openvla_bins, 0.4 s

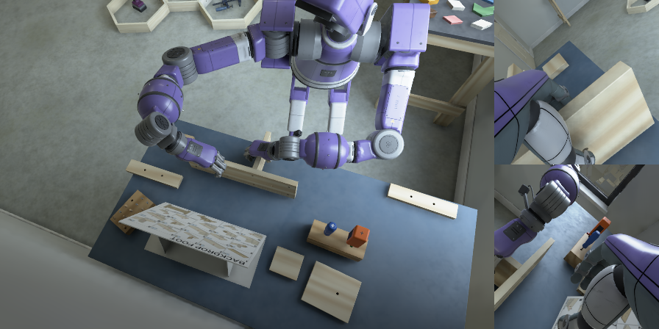R -114 1 964, 9 43 90, 97 18 -18, 44, tips 15 17 125, 22 76 125, 4 76 125, -12 77 122. L 53 -29 1213, 3 39 92, 89 41 -20, 44, tips 15 -17 124, 21 -76 125, 4 -76 126, -13 -76 122. Base. Camera 1194, -8 -41 -91

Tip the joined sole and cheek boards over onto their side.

128 128 128 128 128 128 116 128 128 128 128 128 128 128 128 128 128 128 128 128 128 129 128 128 128 68 128 118 128 128 137 128 128 138 128 128 138 128 128 128 128
